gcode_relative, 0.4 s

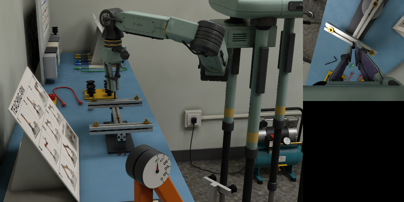R 630 71 999, 0 0 -100, 86 50 0, 8. Base. Camera 740 1611 1452, -15 -94 -32, -99 16 1

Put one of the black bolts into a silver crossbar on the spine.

G91 G1 X-0.2 Y1.9 Z-2.0 A0.0 B0.0 C3.0 S0.0
